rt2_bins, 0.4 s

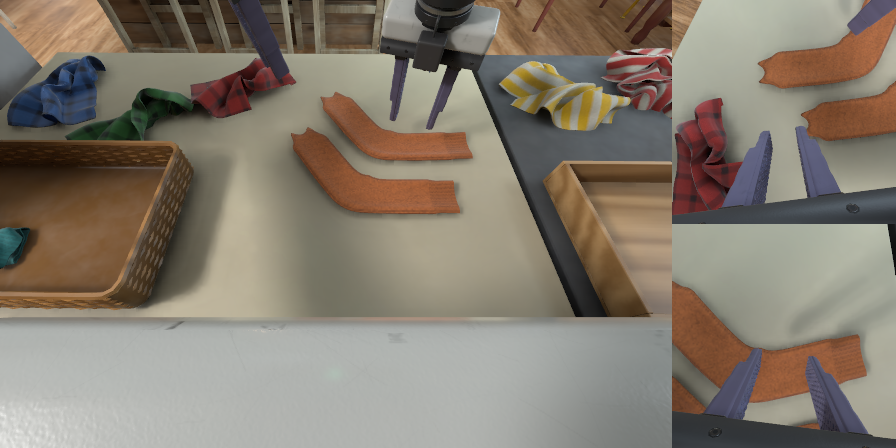R 535 -135 834, 16 -7 -99, -35 -94 1, 54. L 576 100 903, 15 -24 -96, -84 -54 0, 29. Base. Head 0 60. Camera 137 0 1144, 50 0 -87, 0 -100 0

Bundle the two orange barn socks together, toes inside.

0 120 92 132 134 142 162 184 145 107 110 130 133 128 196 128 128 128 128 128
